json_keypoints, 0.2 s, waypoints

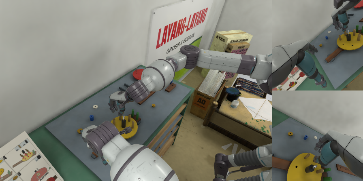R 826 195 962, 4 -2 -100, 92 -40 4, 24, tips 21 36 153, 34 80 155, 9 80 155. L 783 469 1001, -1 0 -100, -90 44 0, 119, tips 21 14 152, 34 -129 154, 9 -130 155. Base. Camera 499 808 1677, 27 -73 -63, -92 -39 7
{"right": {"points": [820.9, 196.8, 1081.7, 805.9, 203.2, 960.8, 845.8, 186.0, 962.8], "thumb": [20.9, 36.2, 152.9], "index": [34.0, 80.1, 155.1], "middle": [8.6, 80.2, 154.9]}, "left": {"points": [783.4, 469.5, 1121.3, 720.4, 499.8, 1001.6, 845.1, 438.4, 1001.1], "thumb": [21.1, 13.9, 151.7], "index": [33.6, -129.2, 153.9], "middle": [9.1, -130.1, 154.5]}, "base": [0.0, 0.0, 0.000]}

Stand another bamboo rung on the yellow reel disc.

{"right": {"points": [811.7, 145.1, 1087.7, 795.3, 150.3, 967.0, 835.9, 135.2, 968.6], "thumb": [21.0, 36.3, 153.0], "index": [34.0, 80.0, 155.1], "middle": [8.6, 80.1, 154.9]}, "left": {"points": [783.8, 468.3, 1121.6, 720.7, 498.7, 1001.9, 845.4, 437.4, 1001.3], "thumb": [20.9, 13.9, 151.7], "index": [33.0, -129.9, 153.8], "middle": [9.1, -130.3, 154.5]}, "base": [0.1, 0.0, 0.000]}
